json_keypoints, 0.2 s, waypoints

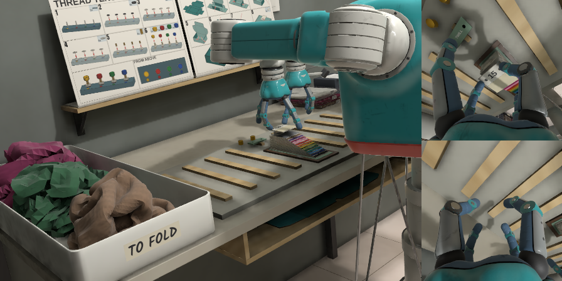R 487 -276 72, 0 -1 -100, 20 98 -1, 57, tips 0 -35 124, 35 0 123, 0 35 123, -35 0 123. L 438 -66 88, 0 -1 -100, -21 -98 1, 42, tips 0 26 123, 75 0 122, 0 -29 123, -80 0 120. Base. Camera -318 1101 456, 63 -73 -27, -77 -62 -13
{"right": {"points": [487.3, -275.1, 191.9, 479.7, -313.7, 72.2, 494.9, -238.3, 71.6], "thumb": [0.0, -35.4, 123.5], "index": [35.3, 0.0, 123.1], "middle": [0.0, 34.9, 123.3], "ring": [-35.2, 0.0, 123.4]}, "left": {"points": [437.8, -65.6, 207.6, 431.3, -96.5, 87.8, 444.5, -36.5, 87.3], "thumb": [0.0, 26.0, 122.7], "index": [74.9, 0.0, 121.8], "middle": [0.0, -28.9, 123.1], "ring": [-79.5, 0.0, 120.4]}, "base": [0.0, 0.0, 0.000]}

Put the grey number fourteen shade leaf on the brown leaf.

{"right": {"points": [487.3, -274.5, 192.1, 479.3, -313.2, 72.4, 495.3, -237.3, 71.9], "thumb": [0.0, -35.4, 123.6], "index": [35.3, 0.0, 123.5], "middle": [0.0, 35.7, 123.5], "ring": [-35.5, 0.0, 123.5]}, "left": {"points": [436.2, -64.5, 204.1, 432.3, -88.3, 84.2, 441.9, -42.0, 84.0], "thumb": [0.0, 13.0, 117.5], "index": [75.7, 0.0, 121.9], "middle": [0.0, -7.8, 114.9], "ring": [-79.2, 0.0, 120.6]}, "base": [0.1, 0.0, 0.000]}
